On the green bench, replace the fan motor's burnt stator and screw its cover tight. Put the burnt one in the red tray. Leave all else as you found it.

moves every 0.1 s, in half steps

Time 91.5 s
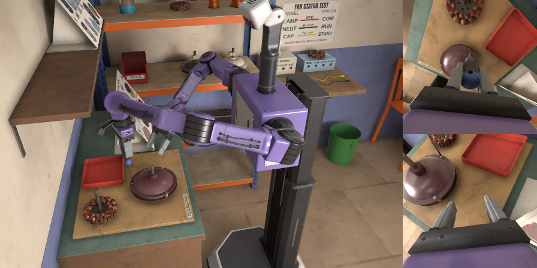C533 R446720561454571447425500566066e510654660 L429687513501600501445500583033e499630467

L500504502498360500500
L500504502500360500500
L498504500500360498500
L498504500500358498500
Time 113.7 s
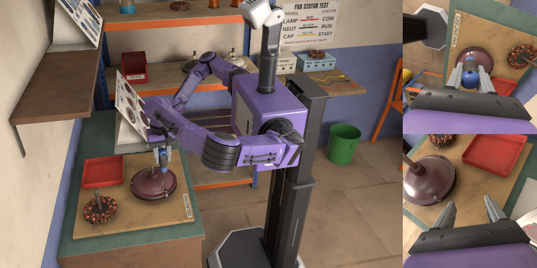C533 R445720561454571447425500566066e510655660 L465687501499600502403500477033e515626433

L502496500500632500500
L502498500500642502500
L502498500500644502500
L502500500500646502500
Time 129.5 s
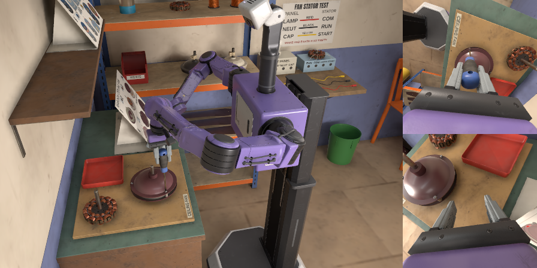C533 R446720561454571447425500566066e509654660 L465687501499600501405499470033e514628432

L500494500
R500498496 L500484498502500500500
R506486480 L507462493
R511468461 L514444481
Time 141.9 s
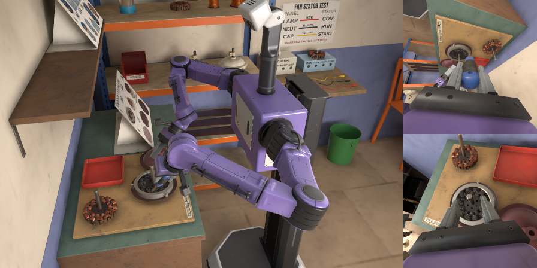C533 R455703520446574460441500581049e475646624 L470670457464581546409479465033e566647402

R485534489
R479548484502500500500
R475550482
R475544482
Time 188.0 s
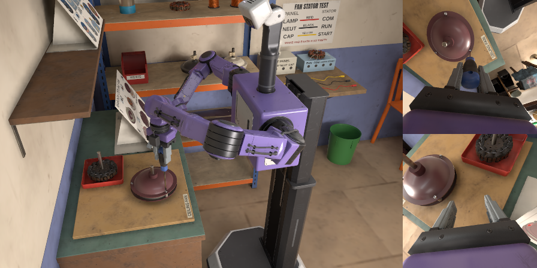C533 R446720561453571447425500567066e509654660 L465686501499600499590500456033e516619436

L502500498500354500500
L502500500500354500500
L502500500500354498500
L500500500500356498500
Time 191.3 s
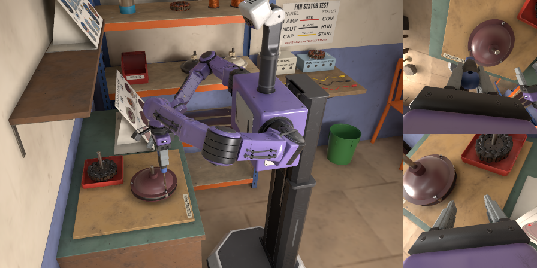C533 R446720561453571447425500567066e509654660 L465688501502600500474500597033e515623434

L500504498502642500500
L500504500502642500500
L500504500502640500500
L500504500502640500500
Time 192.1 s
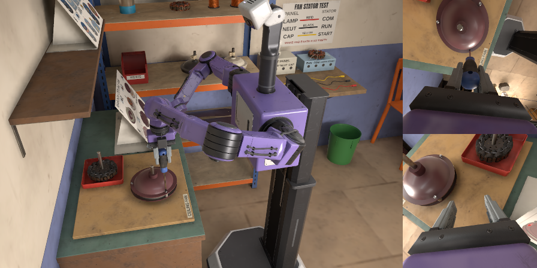C533 R446720561453571447425500567066e509654660 L465688501500600498599500511033e516621436

L500504500502642500500
L500504500500640500500
L500504502500640500500
L498504502500640500500
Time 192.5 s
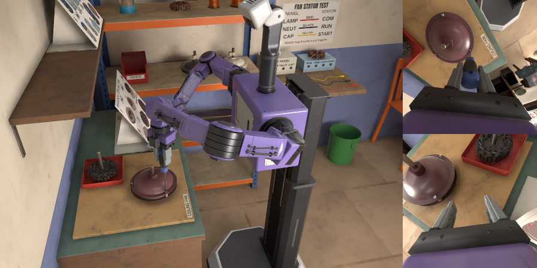C533 R446720561453571447425500567066e509654660 L465688501498600499574500433033e516620435

L498504502500634500500
L500498500500594500500
L500490500500540500500
L500488500500466500500
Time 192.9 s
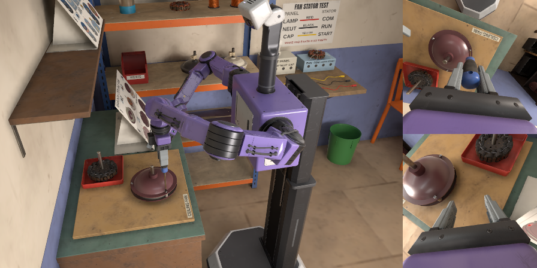C533 R446720561453571447425500567066e509654660 L465687501498600500533500406033e517619435

L500490500500406500500
L502496500500368500500
L502500500500356500500
L502500498500356500500
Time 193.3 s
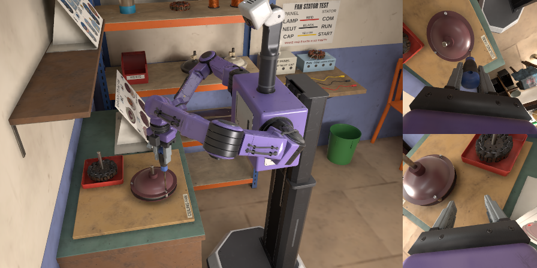C533 R446720561453571447425500567066e509654660 L465686501499600499590500456033e516619436

L502500498500356500500
L502500500500356500500
L500500500500354500500
L500500500500354500500
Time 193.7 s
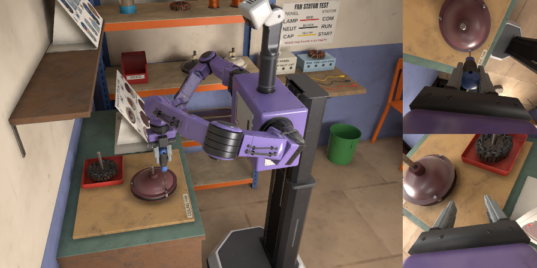C533 R446720561453571447425500567066e509654660 L465687501500600499591500542033e516620436

L500498500500354500500
L502498500500354500500
L502498502500356500500
L502500502500356500500
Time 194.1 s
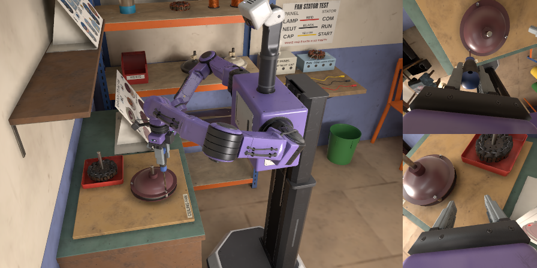C533 R446720561453571447425500567066e509654660 L465686501501600500524500597033e516621435

L500500502500356498500
L500500500500354498500
L500500500500354498500
L500500500500354500500
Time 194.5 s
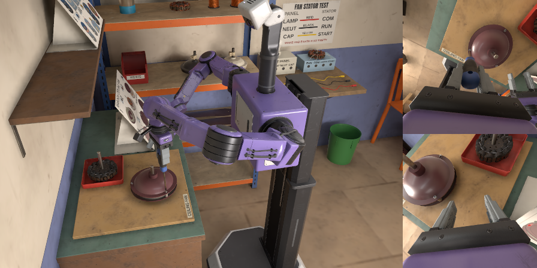C533 R446720561453571447425500567066e509654660 L465687501501600502439499579033e516622434

L500500502500354500500
L500498502498354500500
L500500500498358498500
L500504500500380498500
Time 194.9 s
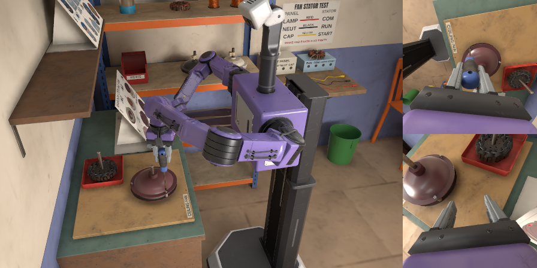C533 R446720561453571447425500567066e509654660 L465686501500600501400500502033e516623434

L498508500500408500500
L500510500500446500500
L500508500500474500500
L500506500
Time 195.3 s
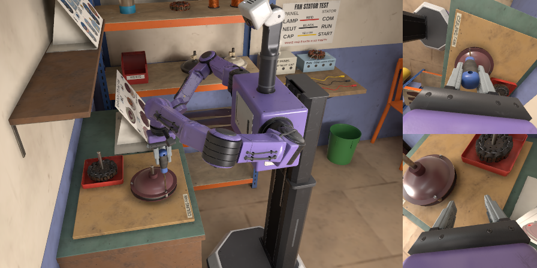C533 R446720561453571447425500567066e509654660 L465688501499600502405500470033e515624433

L500504500
hold
hold
L500504500502548500500
L500504500502596500500
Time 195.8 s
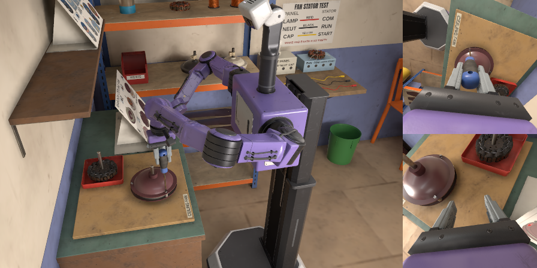C533 R446720561453571447425500567066e509654660 L465688501499600502403500475033e515624433

L502504500502634500500
L502504500500640500500
L502504500500640500500
L500504500500640500500
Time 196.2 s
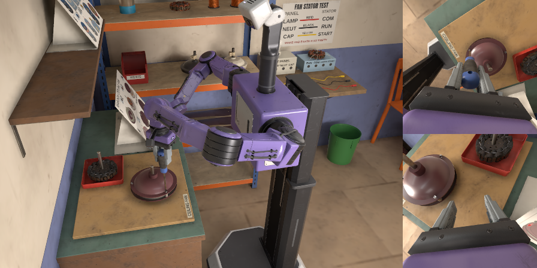C533 R446720561453571447425500567066e509654660 L465688501501600501416500554033e515623434

L500504498502642500500
L500504498502642500500
L502504498502642500500
L500504500502640500500
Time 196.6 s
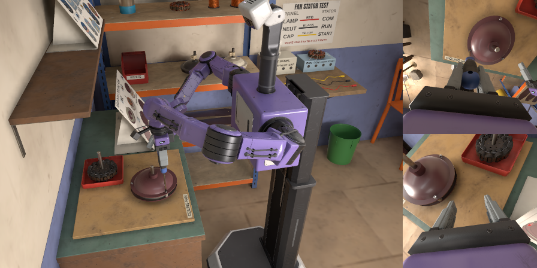C533 R446720561453571447425500567066e509654660 L465688501502600501475500597033e515622435

L500504500502640500500
L500504500502642500500
L500504500502642500500
L500504500502642500500
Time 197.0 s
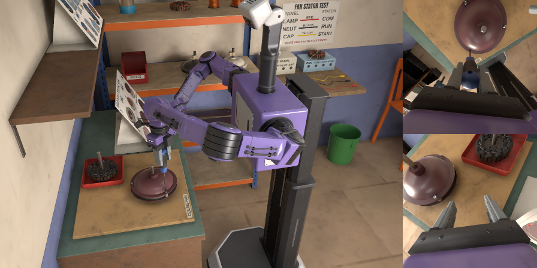C533 R446720561453571447425500567066e509654660 L465688501501600499557500582033e515621436

L500504500502640500500
L500504500502642500500
L500504500502642500500
L498504500502642500500
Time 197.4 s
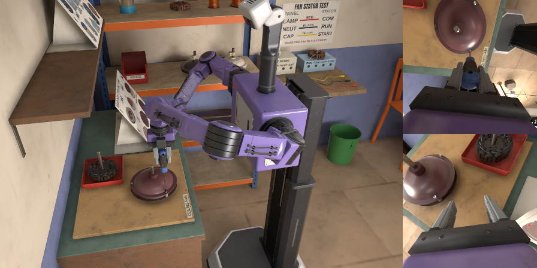C533 R446720561453571447425500567066e509654660 L465688501500600498599500511033e516620436

L498504500502640500500
L498504500500640500500
L500504500500642500500
L500504502500634500500
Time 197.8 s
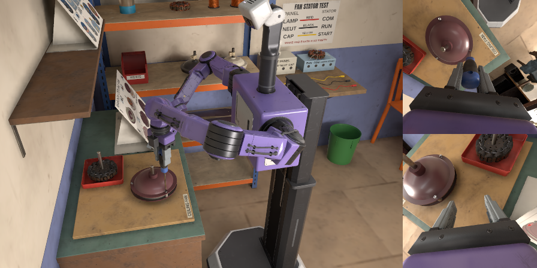C533 R446720561453571447425500567066e509654660 L465688501499600499566500425033e516619436

L500498500500594500500
L500490500500540500500
L500488500500464500500
L500490500500404500500
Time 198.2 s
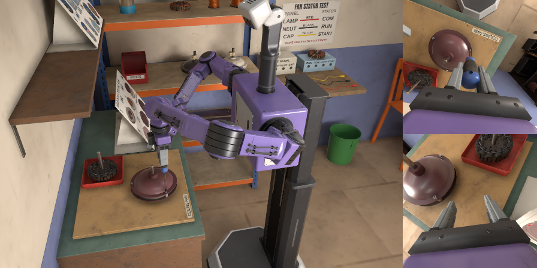C533 R446720561453571447425500567066e509654660 L465687501498600499538500407033e517619436

L502496500500368500500
L500498498500358500500
L500500498500356500500
L502500500500354500500
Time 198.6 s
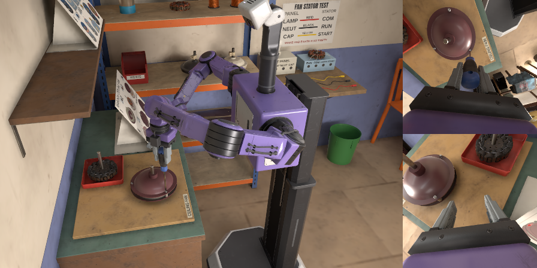C533 R446720561453571447425500567066e509654660 L465687501499600499594500466033e516619436

L502500500500354500500
L502500500500356500500
L502500500500356500500
L502500500500356500500
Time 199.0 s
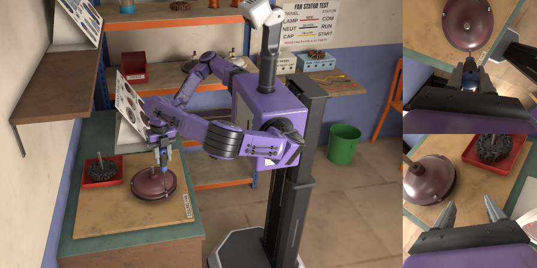C533 R446720561453571447425500567066e509654660 L465687501501600499585500552033e516620436

L502500502500354500500
L500498502500354500500
L500498502500354498500
L500498500500354498500
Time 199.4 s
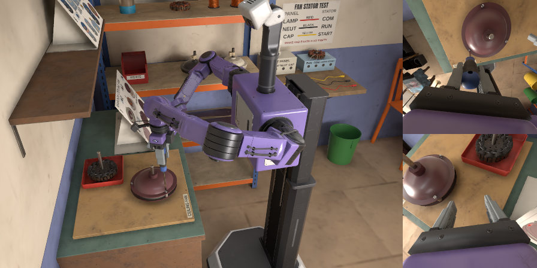C533 R446720561453571447425500567066e509654660 L465686501501600500512500599033e516620435

L502500500500354498500
L500500500500356500500
L500500500498356500500
L500500500498356500500
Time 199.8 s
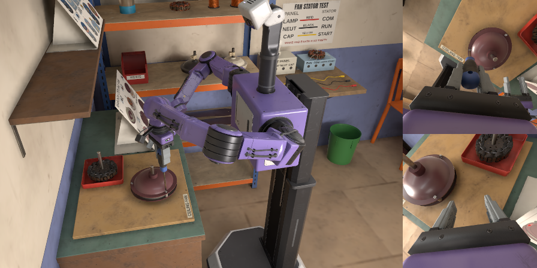C533 R446720561453571447425500567066e509654660 L465687501501600502439499579033e516622434

L500500500500354498500
L500500502500358498500
L498502500500378498500e497514494
L498506500500406500500
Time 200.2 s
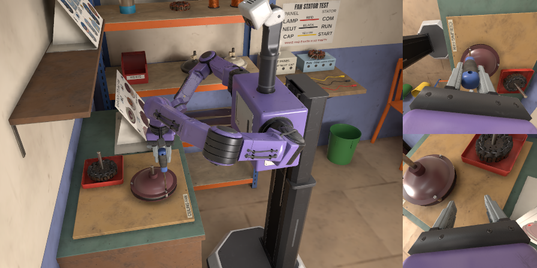C533 R446720561453571447425500567066e509654660 L465687501500600502400500494033e516623434

L500510500500446500500
L500510500500476500500
L502508500500494500500
L500506500
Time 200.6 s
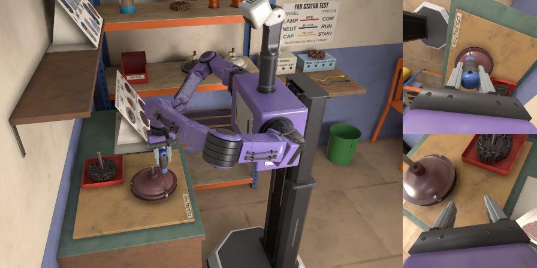C533 R446720561453571447425500567066e509654660 L465688501499600502405500470033e515624433

hold
hold
L500506500500528500500
L502506500500554500500
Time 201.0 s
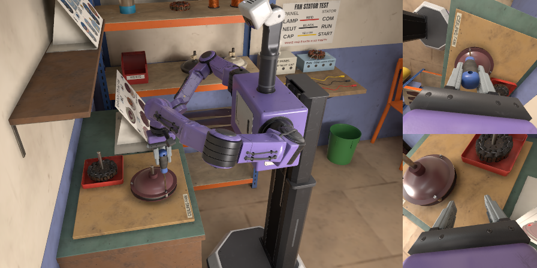C533 R446720561453571447425500567066e509654660 L465688501499600502404500473033e515624433

L502508500500574500500
L500508500500576500500
L500508500502578500500
L500508500502578500500
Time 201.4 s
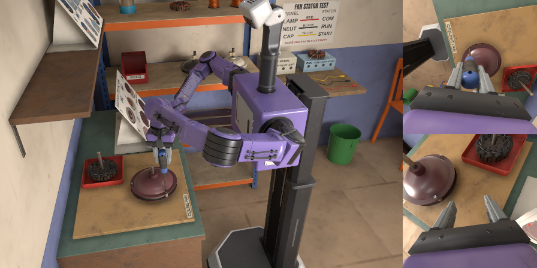C533 R446720561453571447425500567066e509654660 L465688501500600502401500517033e515624434

L500508500502578500500
L500508500500578500500
L500508500500578500500
L500508500500578500500
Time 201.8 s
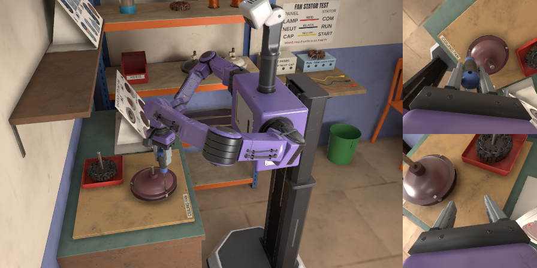C533 R446720561453571447425500567066e509654660 L465688501500600501417500555033e515623434

L500508498502578500500
L500508498502578500500
L500508498502578500500
L500508500500578500500
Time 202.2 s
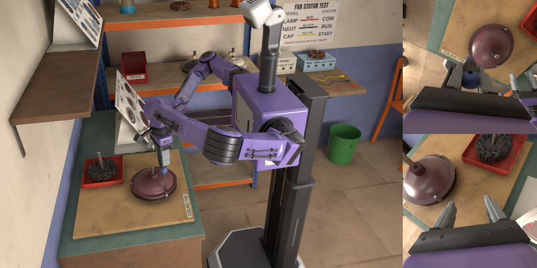C533 R446720561453571447425500567066e509654660 L465688501501600501456500590033e515622434

L500508500500578500500
L500508500500578500500
L498508498502578498500
L498508498502580498500
